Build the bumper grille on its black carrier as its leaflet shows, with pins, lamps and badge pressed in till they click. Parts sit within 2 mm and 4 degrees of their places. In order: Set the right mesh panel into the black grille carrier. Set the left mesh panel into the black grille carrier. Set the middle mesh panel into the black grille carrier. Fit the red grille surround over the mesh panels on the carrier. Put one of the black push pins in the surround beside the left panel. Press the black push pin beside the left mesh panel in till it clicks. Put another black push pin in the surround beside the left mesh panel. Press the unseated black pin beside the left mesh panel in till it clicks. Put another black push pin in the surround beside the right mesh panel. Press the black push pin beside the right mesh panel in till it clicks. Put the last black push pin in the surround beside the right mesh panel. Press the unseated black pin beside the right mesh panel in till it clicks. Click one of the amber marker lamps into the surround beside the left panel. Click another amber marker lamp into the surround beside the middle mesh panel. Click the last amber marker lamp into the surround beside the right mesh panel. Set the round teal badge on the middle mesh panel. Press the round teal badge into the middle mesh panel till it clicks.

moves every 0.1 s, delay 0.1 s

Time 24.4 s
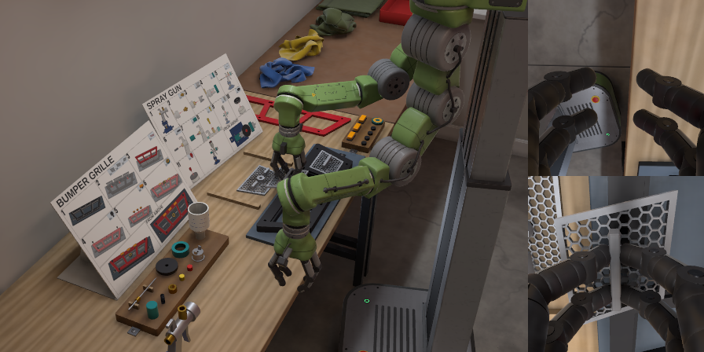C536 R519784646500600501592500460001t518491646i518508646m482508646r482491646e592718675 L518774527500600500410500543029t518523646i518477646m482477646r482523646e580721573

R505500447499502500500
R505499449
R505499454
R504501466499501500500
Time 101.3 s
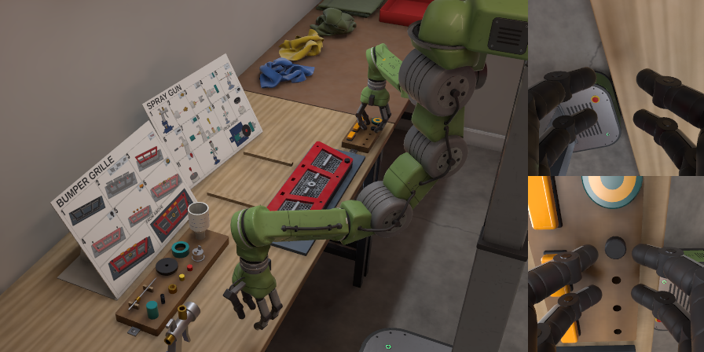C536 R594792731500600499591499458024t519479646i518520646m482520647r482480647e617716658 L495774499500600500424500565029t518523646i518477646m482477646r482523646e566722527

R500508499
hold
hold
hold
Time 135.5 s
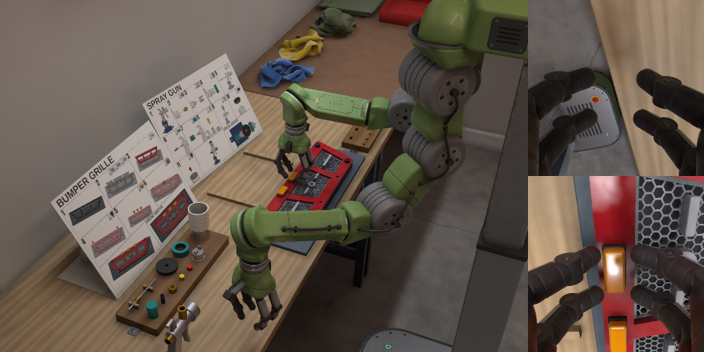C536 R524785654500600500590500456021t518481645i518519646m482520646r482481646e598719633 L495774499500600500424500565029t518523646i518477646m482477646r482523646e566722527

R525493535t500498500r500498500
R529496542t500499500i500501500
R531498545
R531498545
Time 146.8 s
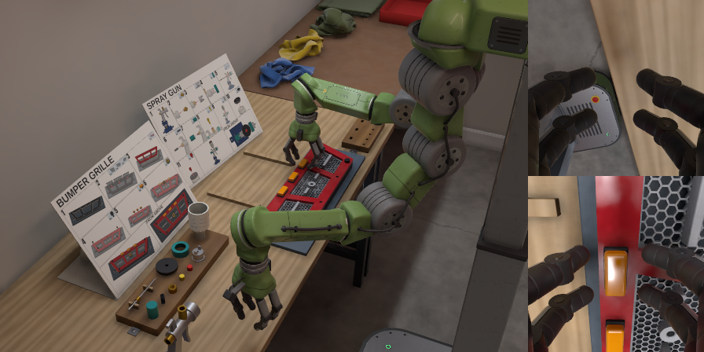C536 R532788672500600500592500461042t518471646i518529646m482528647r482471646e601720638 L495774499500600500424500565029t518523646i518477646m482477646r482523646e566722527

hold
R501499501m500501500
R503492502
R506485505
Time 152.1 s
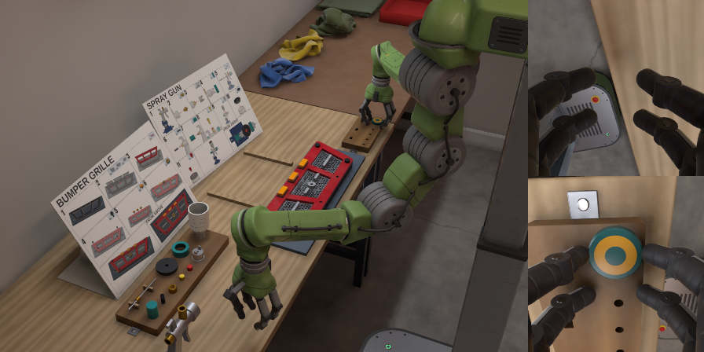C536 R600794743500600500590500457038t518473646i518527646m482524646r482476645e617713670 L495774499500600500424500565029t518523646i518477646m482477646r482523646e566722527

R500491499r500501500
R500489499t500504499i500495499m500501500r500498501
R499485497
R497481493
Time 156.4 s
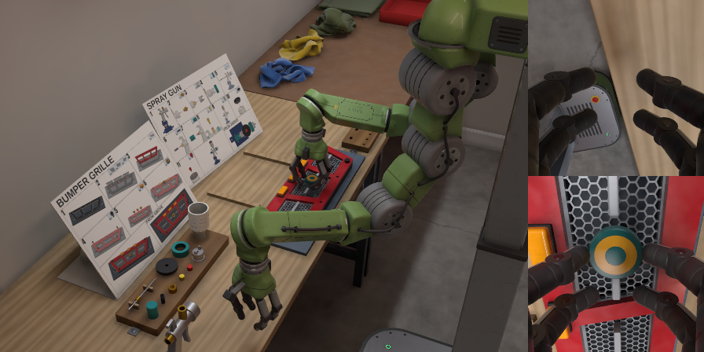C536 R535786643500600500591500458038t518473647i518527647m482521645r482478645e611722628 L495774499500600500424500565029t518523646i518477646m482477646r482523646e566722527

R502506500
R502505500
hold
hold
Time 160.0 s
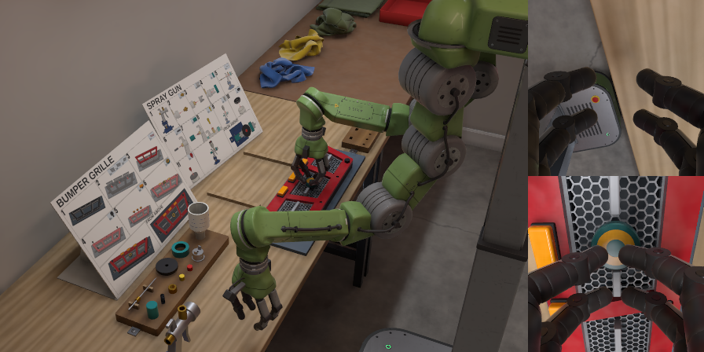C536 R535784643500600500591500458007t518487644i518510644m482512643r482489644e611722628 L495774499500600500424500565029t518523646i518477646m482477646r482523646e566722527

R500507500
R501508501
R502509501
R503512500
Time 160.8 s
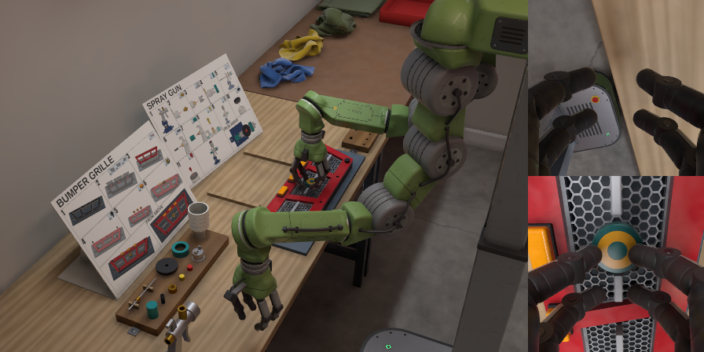C536 R535787643500600500590500457019t518482646i518517645m482517647r482483646e610722628 L496774499500600500424500565029t518523646i518477646m482477646r482523646e566722527

R503509501t500510496i500486496m500486494r500514494
R503505501t500501499i500495499m500500499r500500499
R505497500t500484502i500519504m500523504r500478504
R506485500t500475503i500533505m500535504r500466504
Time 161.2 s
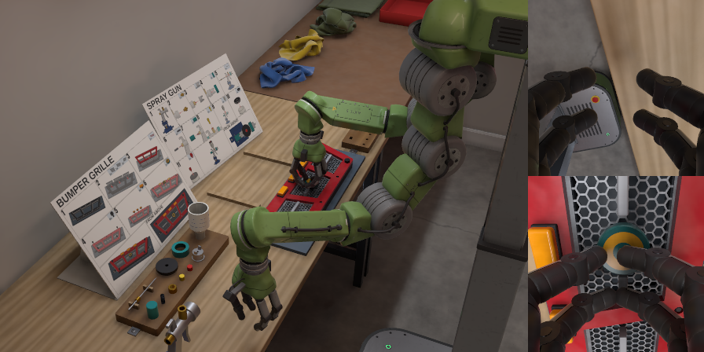C536 R534787644500600500591500458006t518486644i518508642m482506643r482493643e610722628 L495774499500600500424500565029t518523646i518477646m482477646r482523646e566722527

R506475502t500473502i500529503m500531503r500470503
R510470512t500485500m500518500
R516471523
R521477531
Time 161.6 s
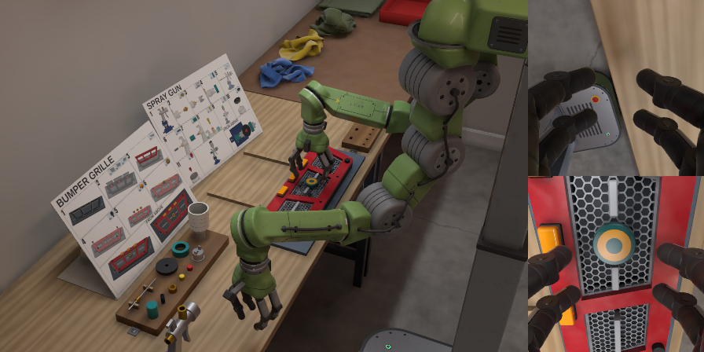C536 R537778645500600500591500458067t518458647i518541647m482540647r482460647e612721628 L495774499500600500424500565029t518523646i518477646m482477646r482523646e566722527

R525485536
R527490539m500501500
R527494540
R528496540
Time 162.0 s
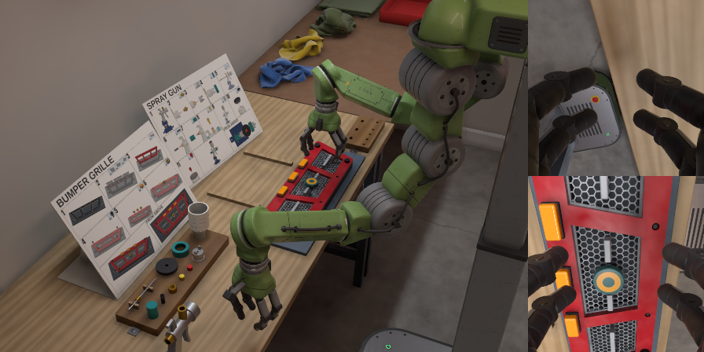C536 R545771658499600499591500458070t518457647i518543647m482542647r482458647e616719629 L495774499500600500424500565029t518523646i518477646m482477646r482523646e566722527

R528498540
R526499537
R523500533
R518500526
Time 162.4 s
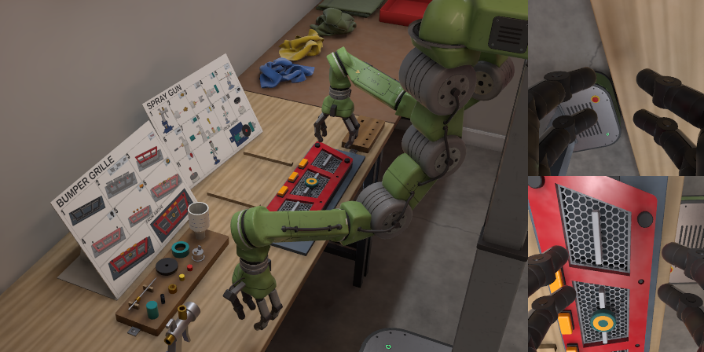C536 R558769677500600499591500458070t518457647i518543647m482543647r482458647e618718631 L495774499500600500424500565029t518523646i518477646m482477646r482523646e566722527

R512499518
R506500509
R503500502
hold
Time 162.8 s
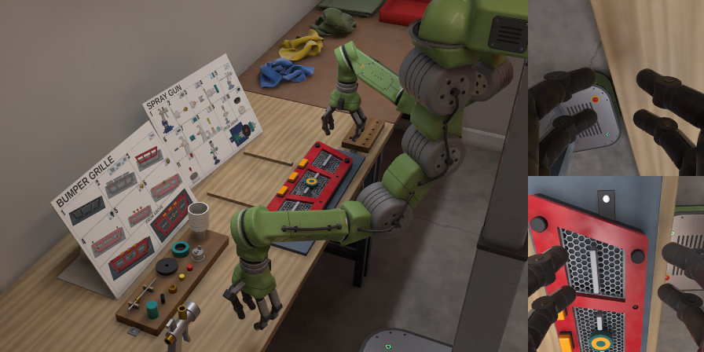C536 R563769685500600499591500458070t518457647i518543647m482543647r482458647e618717633 L495774499500600500424500565029t518523646i518477646m482477646r482523646e566722527

hold
hold
hold
hold
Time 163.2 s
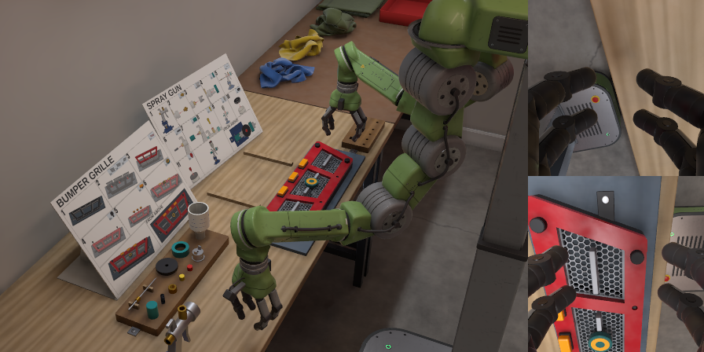C536 R563769685500600499591500458070t518457647i518543647m482543647r482458647e618717633 L495774499500600500424500565029t518523646i518477646m482477646r482523646e566722527

hold
hold
hold
hold
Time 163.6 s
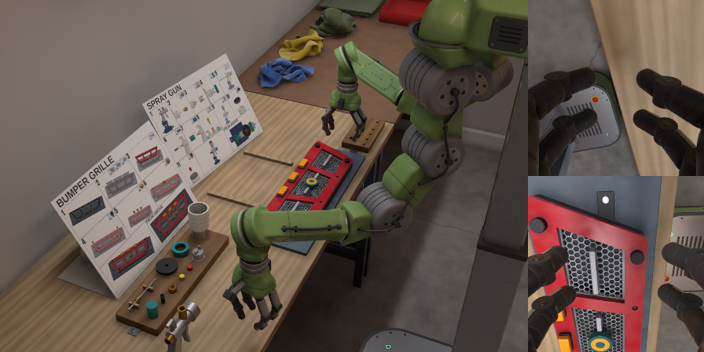C536 R563769685500600499591499458070t518457647i518543647m482543647r482458647e618717633 L495774499500600500424500565029t518523646i518477646m482477646r482523646e566722527

hold
hold
hold
hold
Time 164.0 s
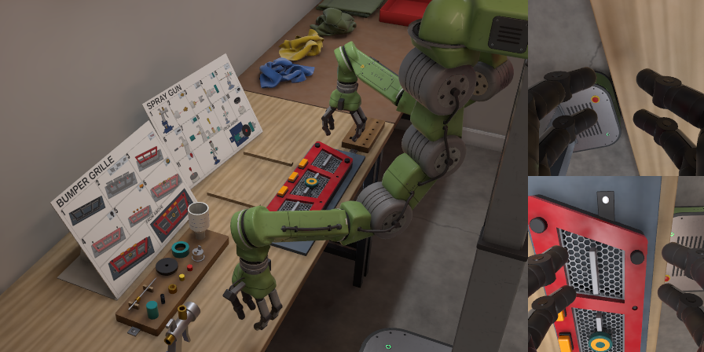C536 R563769685500600499591500458070t518457647i518543647m482543647r482458647e618717633 L495774499500600500424500565029t518523646i518477646m482477646r482523646e566722527

done
